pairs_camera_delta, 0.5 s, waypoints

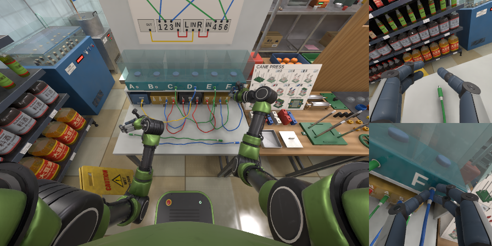R 314 -215 772, 1 -55 84, 84 -45 -30, 8, tips 0 -10 145, 12 20 147, -12 10 145. L -336 14 695, -94 14 32, 20 -52 83, 26, tips 0 22 145, 12 -21 146, -12 -21 147. Base. Head 0 55. Camera 1503, 0 -57 -82

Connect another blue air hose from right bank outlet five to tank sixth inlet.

R: position x=+2 y=+0 z=+0 rotation rx=-0.3 ry=-5.8 rz=+4.1 grip=-8 thumb thumb_x=+0 thumb_y=+11 thumb_z=-5 index index_x=+0 index_y=-1 index_z=+0 middle middle_x=+0 middle_y=-19 middle_z=-9 | L: position x=+0 y=+0 z=+0 grip=+1 thumb thumb_x=+0 thumb_y=+1 thumb_z=+0 index index_x=+0 index_y=+0 index_z=+0 middle middle_x=+0 middle_y=-1 middle_z=+0 | base forward=+0 left=+0 turn_left=+0.0
